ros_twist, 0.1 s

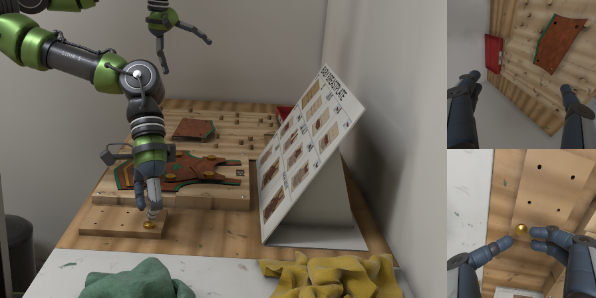R 391 -385 12, 0 1 -100, -26 97 1, 24, tips 0 -21 130, 12 20 130, -12 20 131. L 442 269 196, 58 8 -81, -80 -11 -59, 126, tips 0 75 145, 12 -74 147, -12 -74 147. Base. Camera 465 -1261 453, 6 94 -33, 100 -5 4

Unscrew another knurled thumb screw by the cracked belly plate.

right_twist: {linear: {x: -0.008, y: 0.141, z: 0.034}, angular: {x: 0.02, y: -0.02, z: -1.94}}
right_gripper: {position: 0.024}
right_thumb: {thumb_x: 0.000, thumb_y: 0.000, thumb_z: 0.000}
right_index: {index_x: 0.000, index_y: 0.000, index_z: 0.000}
right_middle: {middle_x: 0.000, middle_y: 0.000, middle_z: 0.000}
left_twist: {linear: {x: 0.000, y: 0.000, z: 0.000}, angular: {x: 0.00, y: 0.00, z: 0.00}}
left_gripper: {position: 0.126}
left_thumb: {thumb_x: 0.000, thumb_y: 0.000, thumb_z: 0.000}
left_index: {index_x: 0.000, index_y: 0.000, index_z: 0.000}
left_middle: {middle_x: 0.000, middle_y: 0.000, middle_z: 0.000}
cmd_vel: {linear: {x: 0.000, y: 0.000}, angular: {z: 0.00}}
